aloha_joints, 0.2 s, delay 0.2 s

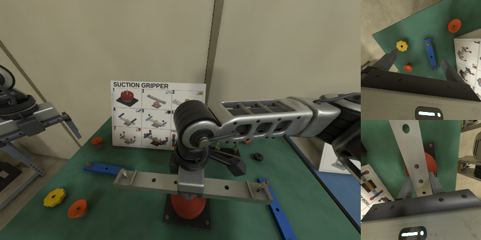R joints 88 15 -86 123 -89 94 18, 275 -2 122, 0 0 -100, -100 1 0, 40. L joints 129 90 -117 117 -85 101 -98, 330 410 170, 0 0 -100, 82 -57 0, 110. Torso joints 416. Base. Head 5 38. Camera 127 8 452, 79 7 -61, 9 -100 0
[2.259, 1.577, -2.049, 2.035, -1.480, 1.756, -1.713, 1.00, 1.536, 0.265, -1.500, 2.141, -1.562, 1.643, 0.315, 0.36, 0.416, 0.000, 0.000, 0.000, 0.094, 0.656]

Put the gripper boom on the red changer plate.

[2.259, 1.578, -2.049, 2.037, -1.481, 1.756, -1.713, 1.00, 1.509, 0.265, -1.533, 2.142, -1.606, 1.623, 0.314, 0.22, 0.416, 0.000, 0.000, 0.000, 0.094, 0.656]
